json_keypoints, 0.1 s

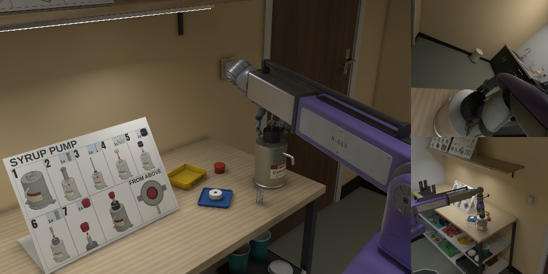R 614 -356 188, 0 0 -100, -68 -73 0, 66, tips 15 7 122, 24 88 123, 7 87 123, -8 31 78, -18 32 70. Base. Camera -47 709 697, 61 -69 -39, -75 -66 -1
{"arm": {"points": [613.8, -356.0, 308.5, 643.4, -325.2, 188.5, 585.0, -387.6, 188.5], "thumb": [14.6, 7.0, 122.2], "index": [23.6, 87.7, 122.9], "middle": [6.6, 87.5, 122.8], "ring": [-8.4, 31.3, 78.3], "little": [-18.4, 32.0, 70.1]}, "base": [0.0, 0.0, 0.000]}

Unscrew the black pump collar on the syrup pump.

{"arm": {"points": [614.2, -355.7, 307.6, 642.0, -326.3, 187.6, 587.0, -385.4, 187.6], "thumb": [14.6, 11.0, 122.2], "index": [23.6, 83.7, 122.9], "middle": [6.6, 83.5, 122.8], "ring": [-8.8, 31.5, 77.9], "little": [-18.2, 32.0, 70.3]}, "base": [0.0, 0.2, 0.001]}
